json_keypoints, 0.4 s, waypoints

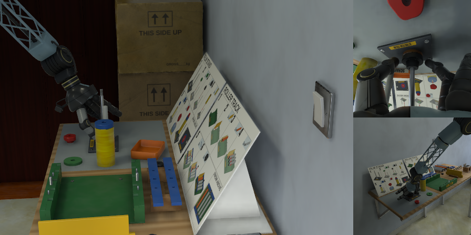R 403 753 45, 52 3 -86, -5 100 0, 67, tips 0 -46 175, 30 125 157, 0 44 178, -30 123 159. Camera 1218 -962 723, -29 90 -32, 95 30 -1
{"arm": {"points": [340.7, 749.9, 148.1, 404.8, 709.8, 45.3, 400.7, 796.5, 45.5], "thumb": [0.0, -46.0, 175.3], "index": [30.3, 124.5, 157.2], "middle": [0.0, 44.1, 177.7], "ring": [-30.3, 122.9, 158.6]}}

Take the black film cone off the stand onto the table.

{"arm": {"points": [344.4, 749.2, 142.4, 408.3, 714.7, 39.5, 404.6, 790.6, 39.9], "thumb": [0.0, -41.0, 175.3], "index": [30.3, 124.9, 157.1], "middle": [0.0, 37.9, 177.7], "ring": [-30.3, 125.4, 156.2]}}
